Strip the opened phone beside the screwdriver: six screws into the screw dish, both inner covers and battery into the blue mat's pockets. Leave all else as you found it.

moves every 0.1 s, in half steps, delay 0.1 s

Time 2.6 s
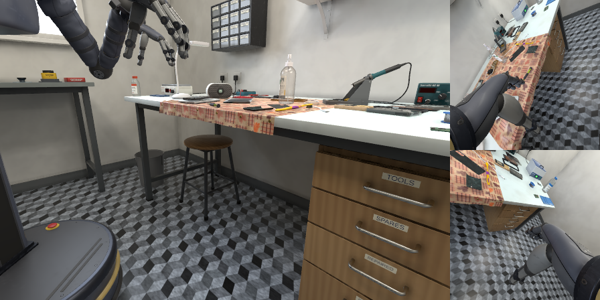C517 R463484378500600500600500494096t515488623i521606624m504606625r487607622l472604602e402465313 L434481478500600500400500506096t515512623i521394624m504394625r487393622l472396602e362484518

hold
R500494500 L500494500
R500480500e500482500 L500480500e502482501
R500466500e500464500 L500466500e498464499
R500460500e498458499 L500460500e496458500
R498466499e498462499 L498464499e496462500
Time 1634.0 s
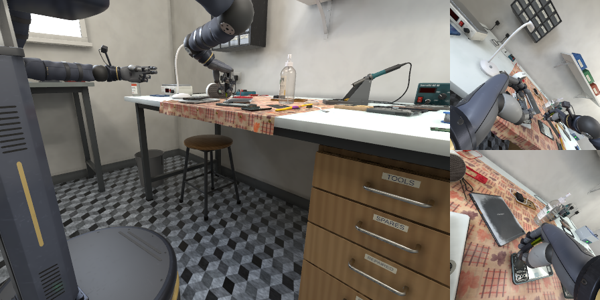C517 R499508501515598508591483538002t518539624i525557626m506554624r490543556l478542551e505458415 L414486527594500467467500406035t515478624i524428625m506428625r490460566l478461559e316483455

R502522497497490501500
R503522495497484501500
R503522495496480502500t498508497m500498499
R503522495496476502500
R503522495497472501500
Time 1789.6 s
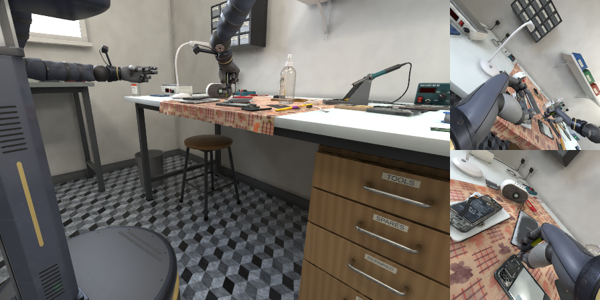C517 R500508502503598519527481594003t515537624i524555625m506556625r490543557l478542552e523418412 L415486528594500467467500406035t515478624i524428625m506428625r490460566l478461559e316483455

hold
Rt500514495
Rr500501499
Rt500513496i499495498m500493497
Rt500512496
Rm500494497
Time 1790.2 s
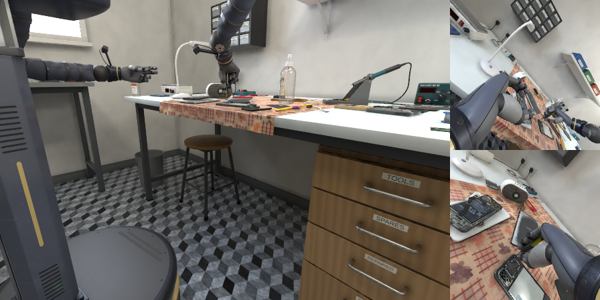C517 R500508502503598519527481594003t515537624i524555626m506556625r490543556l478541551e523418412 L415486528594500467467500406035t515478624i524428625m506428625r490460566l478461559e316483455

Rt500511496i498496499
Rt500510497
R498502499i499496499m499494497
R498498499
Rt500509497
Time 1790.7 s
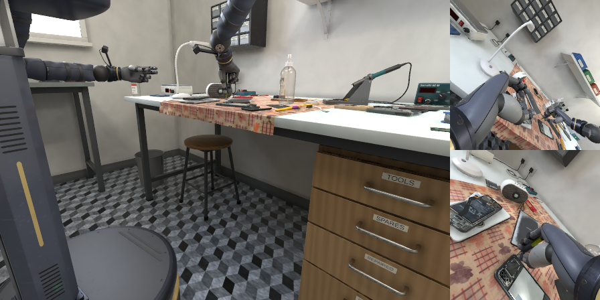C517 R499508502503598519527481594004t515537624i524555626m506557625r490543556l478541551e523418412 L415486528594500467467500406035t515478624i524428625m506428625r490460566l478461559e316483455

Rt500506498i499498499m500496498r500499500
Rr500499502l501500501
Rt500505498m500497498l501499502
R500502500t500507498i499497499m500496498r500499502
R500506500t500508498i499496499m500495498
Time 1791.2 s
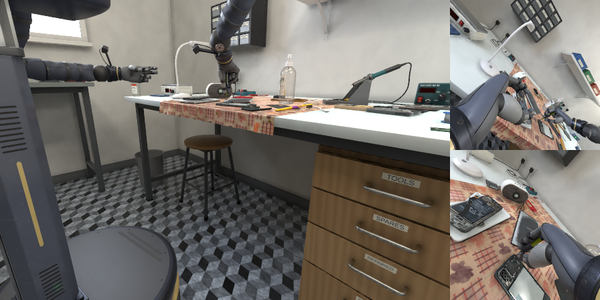C517 R499508502502598518527482594004t515537624i524555626m506557625r490542558l479541552e523418412 L415486528594500467467500406035t515478624i524428625m506428625r490460566l478461559e316483455

Rt500511497i499495499m500494498r500500499l500501500
Rt500513496i499494498m500493497l500501499
Rr500501498
Rt500511496i499496498m500494497l500501499
Rt500508497i499497499m500495498
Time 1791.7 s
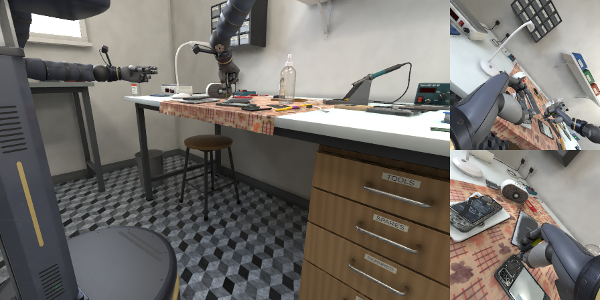C517 R499508502503598519527481594003t515537624i524554626m506556625r490542557l478541552e523418412 L415486528594500467467500406035t515478624i524428625m506428625r490460566l478461559e316483455

Rt500507498i499498499m500496498
Rr500500501l501499501
Rt500508498i499497499m500495498
Rt500509497
Rm500494497r500500499l500500499
Rm500495497
Rt500508498
hold
R501506498t501510497i499496499m499494498
R502512497
R500520496t501509497
R500520496t500507498i499497499m500495498
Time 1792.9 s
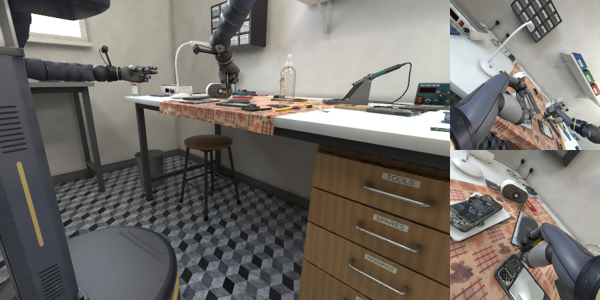C517 R499508502503598519527481594003t516537624i525555626m506556625r490542557l478541551e523419412 L414486528594500467467500406035t515478624i524428625m506428625r490460566l478461559e316483455

Rt500506498m500496498r500500501l501500501
Rt500505499m500497499l501500502
Ri499498499r500499502
Rr500499502l500499502
hold
Rt500504499m500497499r500500501
Rm500498499r500500502l501500501
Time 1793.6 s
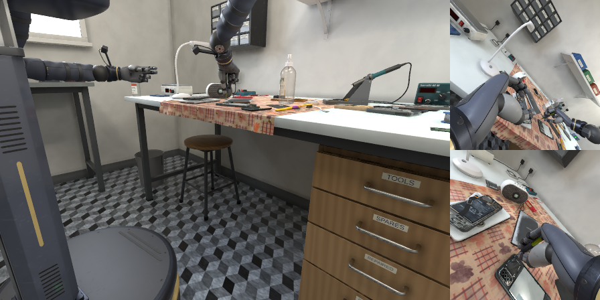C517 R499508501503598520527480594004t516537625i524555626m506557625r490542560l478540554e523419411 L414486527594500467467500406035t515478624i524428625m506428625r490460566l478461559e316483455

Rt500503499l501500502
Rr500499502
hold
Rt500505498i499497499m500496499
Rt500507498i499496499m500495498r500500499l500500499
Rt500508498r500501498l500500498
Rt500510497i499495498m500494497r500500497
Rt500507498i499496499m500496499r500500498
Rt500502499i500499499m500499499r500500501l500500501
Rt500499500i500501500m500501500r500500502
Rt500498500i500503500m500502500
Rt500496500i500504500m500503500
Rt500495500i500504500m500504500
Rt500493500i499509500m500508500r500500502l500500502
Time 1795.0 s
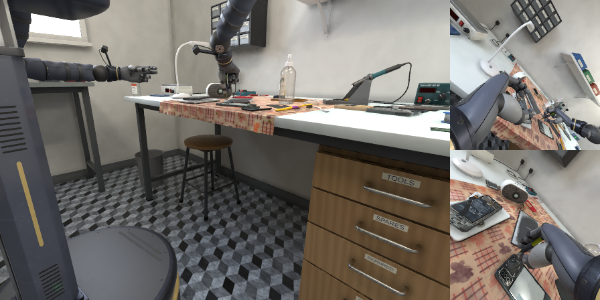C517 R499508501503598520527480594009t516535624i525558626m506559625r490541561l478540555e523419411 L414486527594500467467500406035t515478624i524428625m506428625r490460566l478461559e316483455

Ri499507500m500505500
Rm500503500
Rr500500502l500500502
R501518498497502501500
R501518498497518501500r499500502
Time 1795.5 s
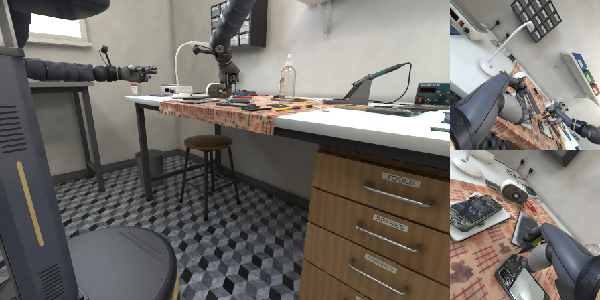C517 R499508501503598520527480594023t515528624i524566626m506565625r490541563l478540557e523419411 L414486527594500467467500406035t515478624i524428625m506428625r490460566l478461559e316483455

R498520499496536500500r500499502l501499501e487518525
R496520500496554500500e477520543
R496520500497566501500r500500501e469530552
R496520500497572501500e464540553
R498520499497574501500e457542556
